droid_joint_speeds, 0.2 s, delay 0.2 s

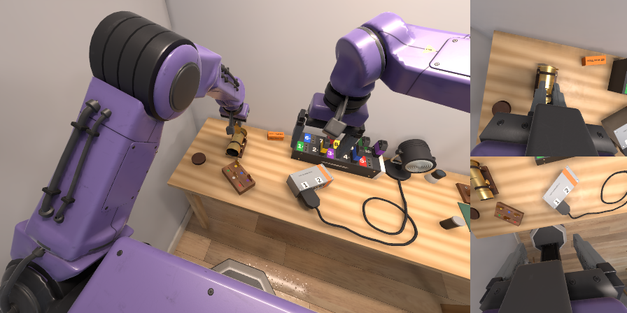R joints 136 28 66 100 98 102 -150, 444 -75 324, 0 0 -100, 0 -100 0, 94. L joints 137 -14 -3 89 26 -29 2, 639 184 157, 41 0 -91, 1 -100 0, 14. Torso joints 663. Camera 121 23 651, 57 19 -80, 31 -95 0

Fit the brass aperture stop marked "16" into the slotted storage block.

[0.00, 0.00, 0.00, 0.01, 0.00, 0.00, 0.01, 0.00, 0.29, 0.37, 0.27, 0.57, -0.27, 0.33, -0.66, 1.00, 0.000]
